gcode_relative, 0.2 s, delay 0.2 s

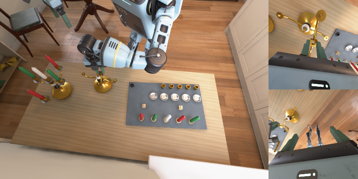R 490 -93 404, 0 0 -100, 0 -100 0, 110. L 517 176 217, 1 1 -100, -68 73 0, 23. Base. Camera 659 614 837, -29 -31 -91, -69 72 -3

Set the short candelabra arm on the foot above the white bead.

T2 G91 G1 X3.4 Y-17.1 Z2.0 A0.1 B0.1 C-3.6 S9.9
